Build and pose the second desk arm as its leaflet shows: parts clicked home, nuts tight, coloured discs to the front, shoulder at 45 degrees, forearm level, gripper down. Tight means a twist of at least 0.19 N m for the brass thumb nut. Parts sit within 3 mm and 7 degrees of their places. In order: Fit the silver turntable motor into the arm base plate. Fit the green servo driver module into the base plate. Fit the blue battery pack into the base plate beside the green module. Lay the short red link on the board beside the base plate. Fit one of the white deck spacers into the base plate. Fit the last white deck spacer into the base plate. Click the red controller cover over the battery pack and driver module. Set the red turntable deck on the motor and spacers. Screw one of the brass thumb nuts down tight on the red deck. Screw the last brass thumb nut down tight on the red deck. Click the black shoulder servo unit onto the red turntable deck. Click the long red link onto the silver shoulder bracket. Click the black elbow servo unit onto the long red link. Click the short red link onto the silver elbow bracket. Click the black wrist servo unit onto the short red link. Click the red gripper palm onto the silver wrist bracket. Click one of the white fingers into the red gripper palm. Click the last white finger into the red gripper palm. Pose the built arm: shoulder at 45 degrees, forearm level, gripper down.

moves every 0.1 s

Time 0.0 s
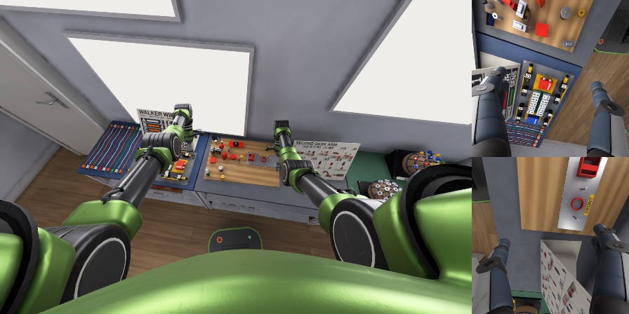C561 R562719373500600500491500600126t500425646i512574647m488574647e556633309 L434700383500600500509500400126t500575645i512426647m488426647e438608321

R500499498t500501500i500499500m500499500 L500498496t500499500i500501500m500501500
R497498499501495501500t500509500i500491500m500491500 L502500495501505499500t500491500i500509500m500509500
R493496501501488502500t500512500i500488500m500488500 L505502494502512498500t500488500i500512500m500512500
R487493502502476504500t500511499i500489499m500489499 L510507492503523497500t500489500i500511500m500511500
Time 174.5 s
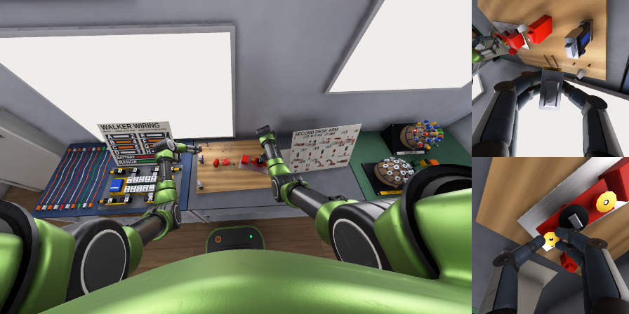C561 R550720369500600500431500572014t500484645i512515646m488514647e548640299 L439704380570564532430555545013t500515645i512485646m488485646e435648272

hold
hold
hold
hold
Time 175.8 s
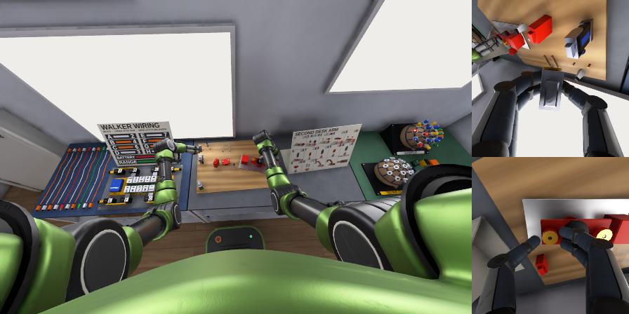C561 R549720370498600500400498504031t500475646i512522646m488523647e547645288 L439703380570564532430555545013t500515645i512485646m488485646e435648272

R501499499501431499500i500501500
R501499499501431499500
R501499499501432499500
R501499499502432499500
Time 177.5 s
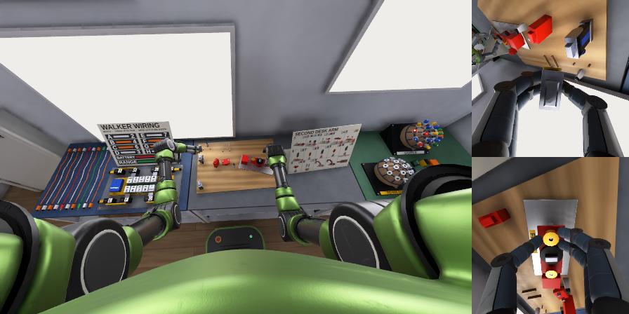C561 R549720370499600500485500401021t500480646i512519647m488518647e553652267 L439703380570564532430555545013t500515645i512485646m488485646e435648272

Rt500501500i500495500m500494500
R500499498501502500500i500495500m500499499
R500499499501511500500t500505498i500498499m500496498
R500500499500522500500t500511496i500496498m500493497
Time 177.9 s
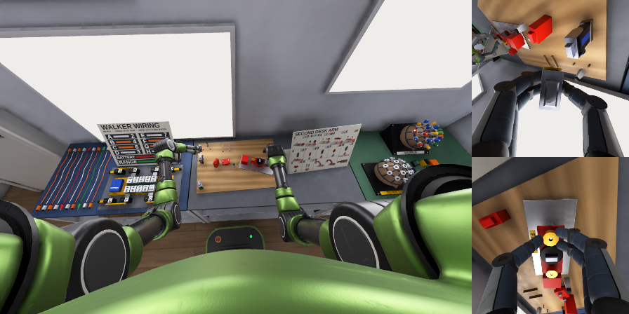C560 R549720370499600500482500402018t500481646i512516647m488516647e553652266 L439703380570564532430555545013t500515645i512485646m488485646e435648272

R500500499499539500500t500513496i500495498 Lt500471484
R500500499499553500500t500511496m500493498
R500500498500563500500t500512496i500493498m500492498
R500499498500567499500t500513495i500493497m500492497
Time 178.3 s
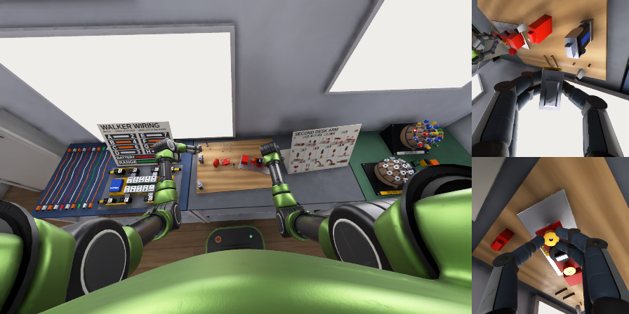C561 R549720369498600499437498422016t500482645i512516646m488515646e551651271 L439704380570564532430555545013t500515645i512485646m488485646e435648272

R500499498500569499500t500514495i500492497m500491497
R500499499499569499500
R500499499499569499500
R500499499499569499500
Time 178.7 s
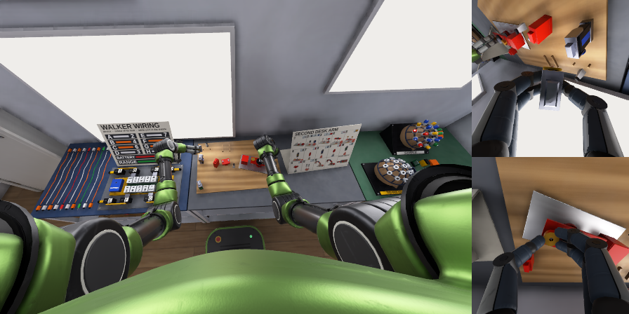C560 R550720369498600501401498488015t500483645i512515646m488515646e548647283 L439703380570564532430555545013t500515645i512485646m488485646e435648272

R500499499499569499500
R500499499498567500500
R500499499498558500500
R500499499498546500500
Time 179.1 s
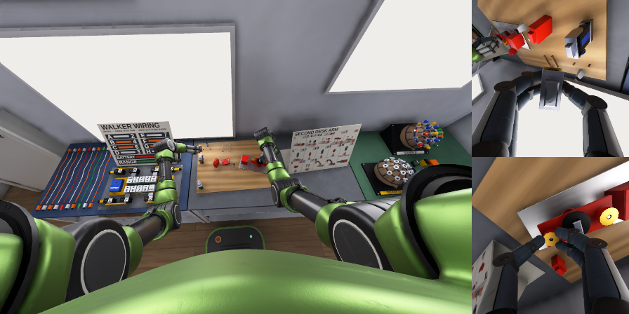C560 R550720369499600501418499557015t500483645i512515646m488515646e547642296 L439703380570564532430555545013t500515645i512485646m488485646e435648272

R500499499499529500500
hold
hold
hold
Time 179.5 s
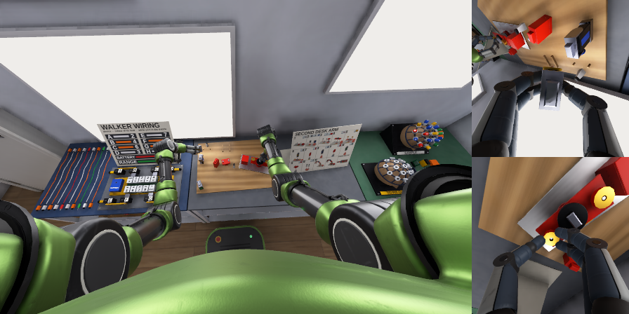C561 R550720369500600501435499576015t500483645i512515646m488515647e548640299 L439703380570564532430555545013t500515645i512485646m488485646e435648272

hold
R500499499500501500500
hold
hold
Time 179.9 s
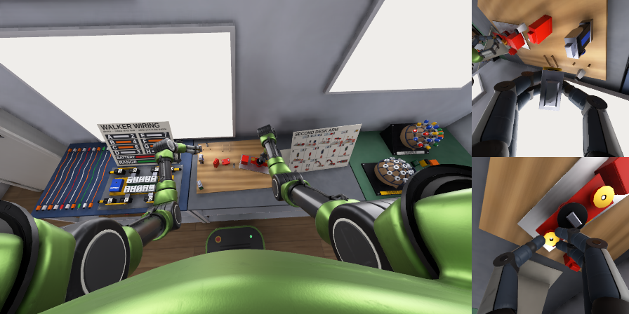C561 R550720369500600500435500576015t500483645i512515646m488515647e548640300 L439703380570564532430555545013t500515645i512485646m488485646e435648272

hold
Rt500507498i500496499m500495499
R500498500500498501500t500499500i500500501m500499500
R500498500500489500500t500498500i500501500m500501500
R501498500500477500500t500498500i500503500m500503500
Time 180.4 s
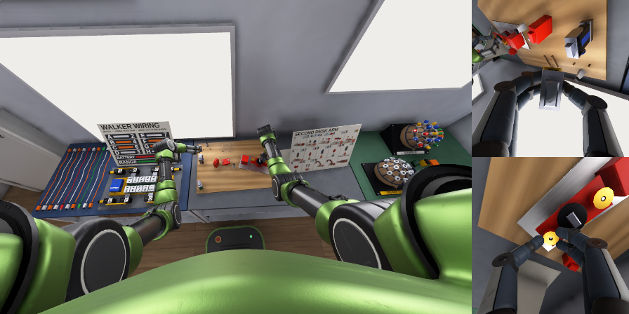C561 R549720369499600500431499572018t500481646i512517647m488516647e548640299 L439703380570564532430555545013t500515645i512485646m488485646e435648272

R501499500500461500500t500497499i500504499m500504499
R501499500501447500500t500495500i500506500m500507500
R501499499501438500500i500504500m500505500
R500499498501434499500i500503500
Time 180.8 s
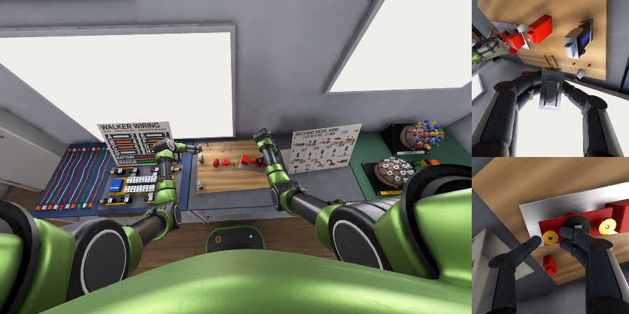C561 R550720369498600500403498523028t500477645i512522646m488522647e547644291 L439703380570564532430555545013t500515645i512485646m488485646e435648272

R501499499501432499500
R501499499501432499500i500501500
R501499499501431499500
R501499499501432499500
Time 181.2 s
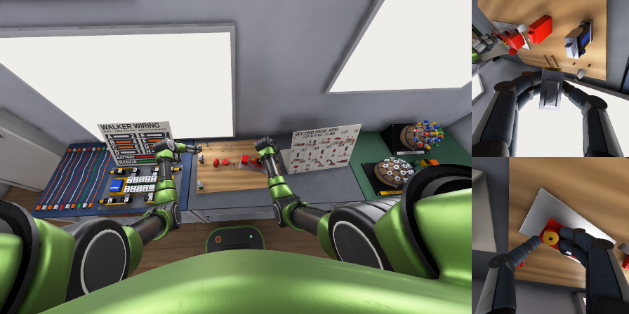C561 R550720369499600499414498450029t500476646i512523646m488523647e549649279 L439703380570564532430555545013t500515645i512485646m488485646e435648272

R500499499502432499500
R501498500502434500500
R501498500503442500500
R501498501503454500500
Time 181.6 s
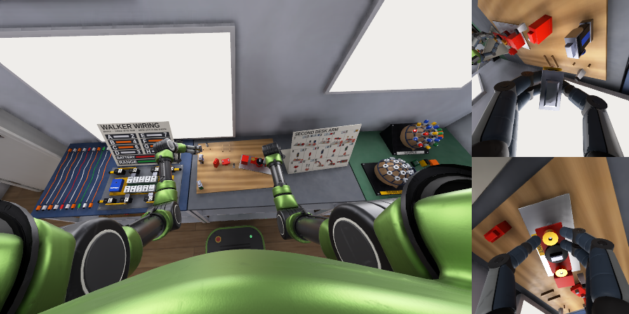C560 R549720369500600499467499406029t500476646i512523646m488523647e552651269 L439703380570564532430555545013t500515645i512485646m488485646e435648272

R501500500502471500500
R501501500
hold
hold
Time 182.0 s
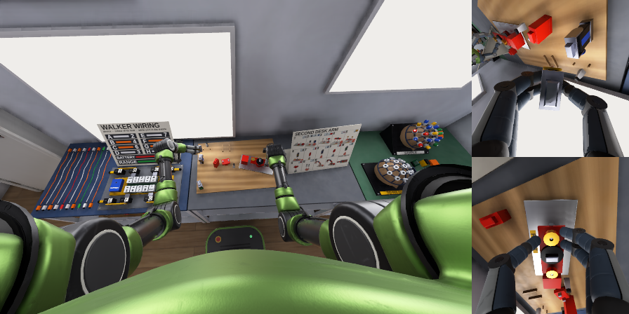C561 R550720370500600500485500401029t500476646i512523646m488523647e553652267 L439703380570564532430555545013t500515645i512485646m488485646e435648272

R500500499
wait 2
Rt500505500i500496500m500494500
R499499499
R499499499500499500500t500505500i500496500m500494500
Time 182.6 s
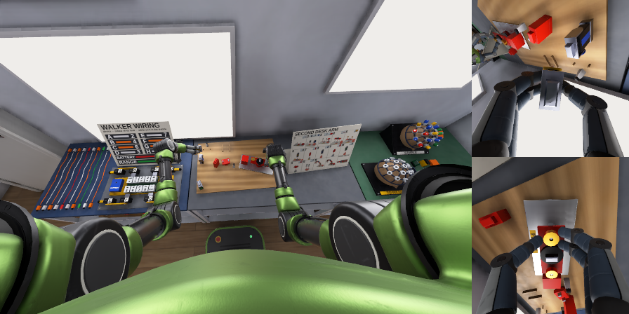C561 R549720370500600500485500401022t500480646i512520646m488518647e553652267 L439703380570564532430555545013t500515645i512485646m488485646e435648272

Rt500505500i500496500m500494500
Rt500505500i500496500m500494500
R500500499500502500500t500500499i500496500m500499499
R500500499500511500500t500504498i500498499m500496498
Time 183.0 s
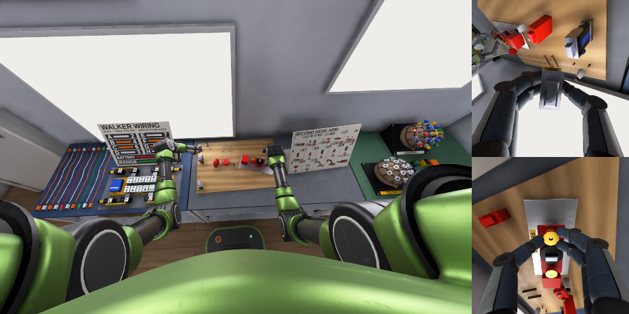C560 R549720370500600500484500401018t500481646i512517647m488516647e553652267 L439703380570564532430555545013t500515645i512485646m488485646e435648272

R500500499500523500500t500509496i500495498m500493497
R500500499500539500500t500514495i500492497m500489496
R500500499500553500500t500514495i500492497
R501499499500562500500
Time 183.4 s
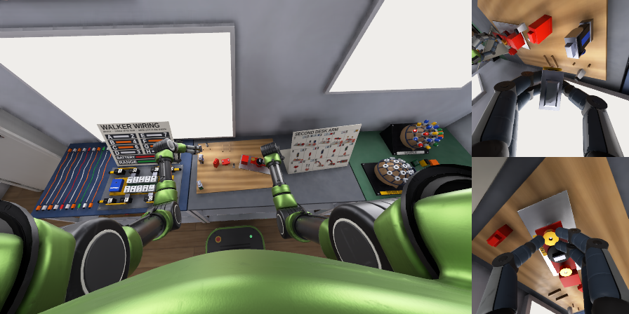C561 R549720370499600499444499417015t500482645i512516646m488514646e551651269 L439704380570564532430555545013t500515645i512485646m488485646e435648272

R501499499500567500500
R501499499500569499500
R500499499500569499500
R500499498499569499500
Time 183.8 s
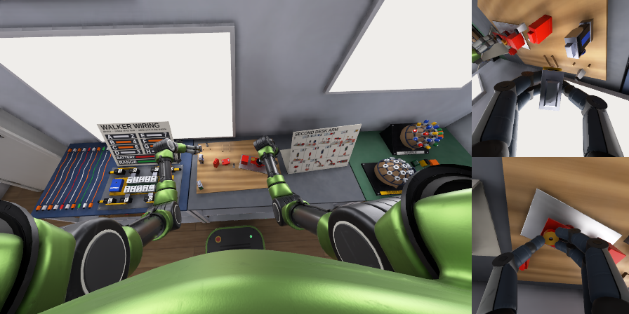C561 R549720370498600501403499478015t500483645i512516646m488514646e549648280 L439703380570564532430555545013t500515645i512485646m488485646e435648272

R500499498499569499500
R500499499499569499500
R500499498498567499500
R500499498498558500500
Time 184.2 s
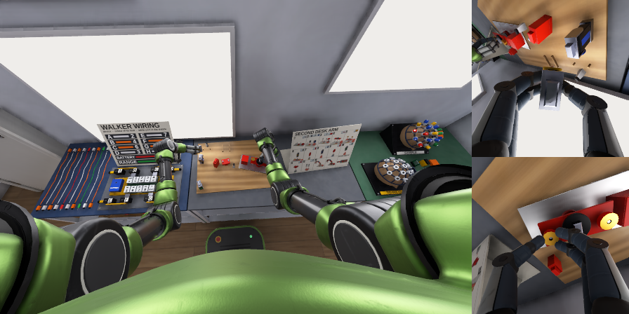C561 R549720369500600501414499550015t500483645i512516646m488514646e547643293 L439703380570564532430555545013t500515645i512485646m488485646e435648272

R500499498498546500500
R499499499499530500500
hold
hold
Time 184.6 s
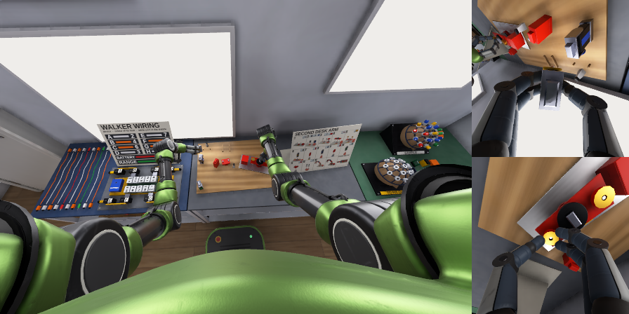C561 R549720369500600500435500576015t500483645i512516646m488514646e548639300 L439703380570564532430555545013t500515645i512485646m488485646e435648272

hold
hold
hold
R500499499500500501500t500507498i500496499m500495499
R500498499500498501500t500501500i500499500m500499500
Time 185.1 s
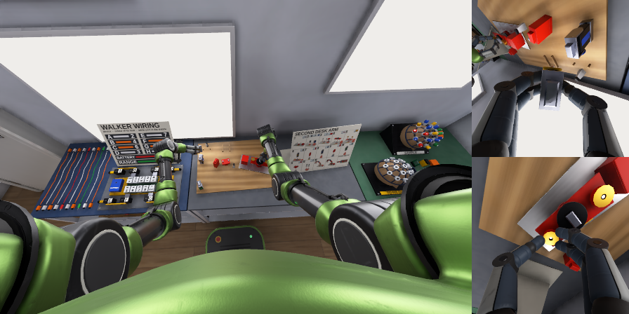C561 R549720369500600500435500576015t500483645i512516646m488514647e548639300 L439703380570564532430555545013t500515645i512485646m488485646e435648272

R500498499500489501500t500499500i500502500m500501500
R500498499500477500500t500497500i500503500m500503500
R500498499500461500500t500497500i500504500m500504500
R500499499501447500500t500495500i500504500m500507500
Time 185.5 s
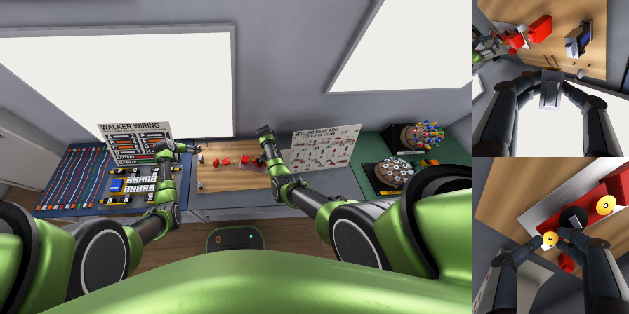C561 R549720369499600500421499561021t500480645i512519646m488517647e547641297 L439703380570564532430555545013t500515645i512485646m488485646e435648272

R500499499501438500500t500497500i500503500
R500499499501433499500t500498500i500502500
R501499499501432499500m500502500
R501499499501432499500
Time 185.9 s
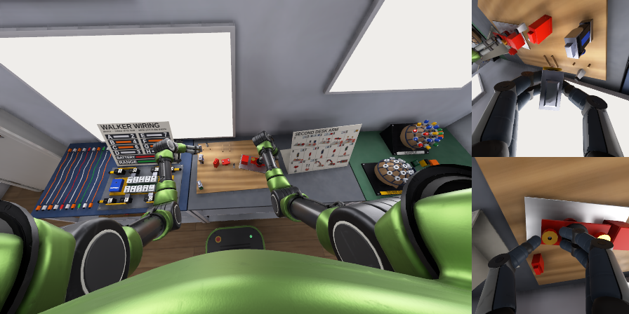C561 R549720370498600500400498495029t500477646i512522646m488522647e548647285 L439703380570564532430555545013t500515645i512485646m488485646e435648272

R501499499501432499500i500501500
R501499499501432499500
R501499499502431500500
R501499499502433500500
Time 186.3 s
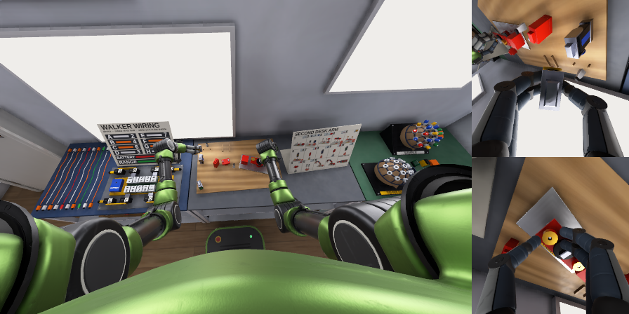C561 R549720369499600498432498427029t500476646i512523646m488523647e550650273 L439703380570564532430555545013t500515645i512485646m488485646e435648272

R501498500503442500500
R501498501503455500500
R501499501502471500500
R501501501
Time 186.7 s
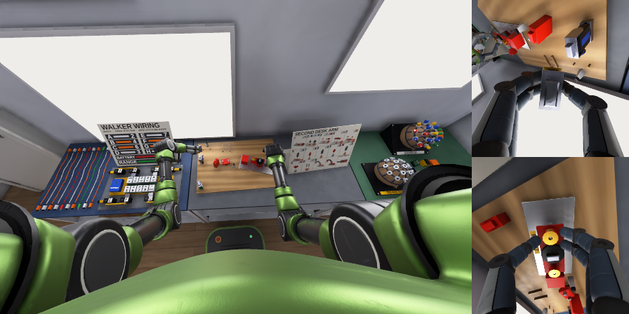C560 R549720370500600500480500402029t500476646i512523646m488523647e552652267 L439703380570564532430555545013t500515645i512485646m488485646e435648272

hold
hold
hold
hold
R500500498t500504500i500496500m500495500
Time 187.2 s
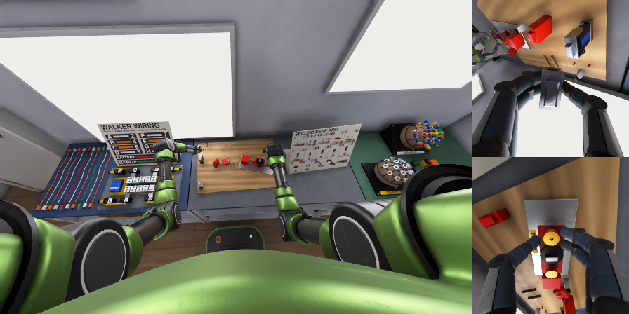C561 R549720370500600500486500401029t500476646i512523646m488523647e553652267 L439703380570564532430555545013t500515645i512485646m488485646e435648272

Rt500505500m500494500
Rt500505500i500496500
Rt500505500i500496500m500494500
Rt500500499i500496500m500494500
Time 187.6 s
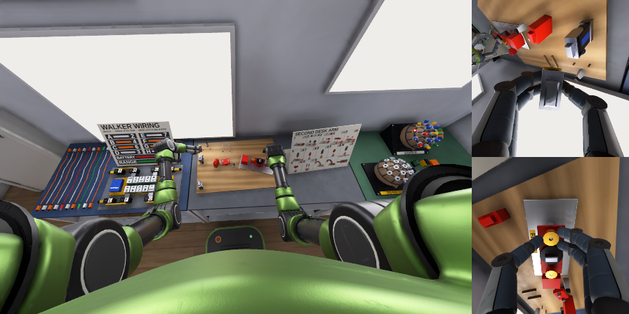C561 R549720370500600500485500401020t500481646i512519646m488517647e553652267 L439703380570564532430555545013t500515645i512485646m488485646e435648272

R500499499500502500500i500496501m500494500
R501499499500511500500t500504499i500499500m500497499
R501499499500523500500t500510497i500497498m500495497
R501500499500539500500t500514496i500493497m500491496
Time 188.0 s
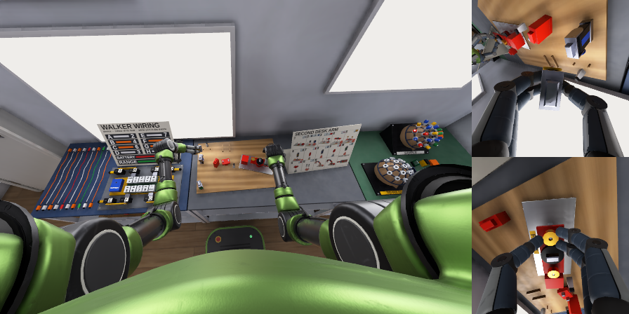C560 R549720370500600500476500403018t500481645i512517647m488515647e552652267 L439703380570564532430555545013t500515645i512485646m488485646e435648272

R500500499500553500500t500515495i500492497m500489496
R501500499500562500500t500514495m500490496
R501500498500567499500
R501500498500569499500t500513495
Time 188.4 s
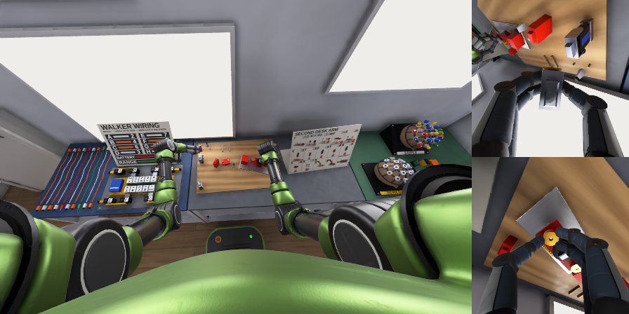C561 R549720369498600500424499435016t500483645i512516646m488514647e550650274 L439703380570564532430555545013t500515645i512485646m488485646e435648272

R500500498500569499500i500492497
R500500498500569499500
R500499498499569499500
R500499498499569500500
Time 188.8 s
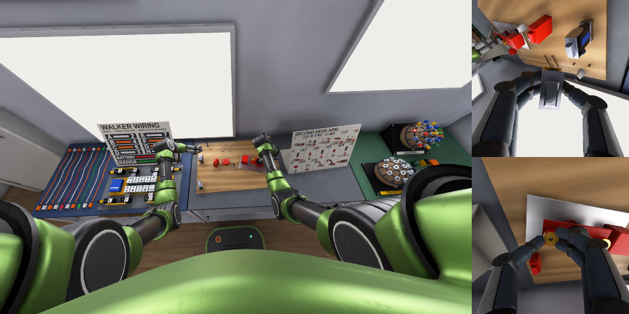C561 R550720369499600501400499507015t500483645i512516646m488514647e547646286 L439703380570564532430555545013t500515645i512485646m488485646e435648272

R500499498498567500500
R500499498498558500500
R500499498498546500500
R500499499499529500500
